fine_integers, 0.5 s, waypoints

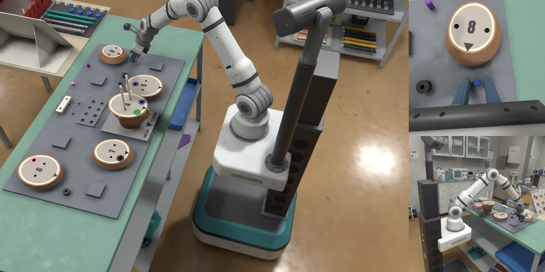R 667 -247 37, 45 0 -89, 1 -100 0, 26. Base. Camera 4 1051 1293, 14 -59 -79, -96 -26 3
66711,-24726,3695,30540,161,7257,2565,0,0,0

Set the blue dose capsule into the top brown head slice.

66743,-24724,4659,30584,38,7339,1022,-48,-4,-8
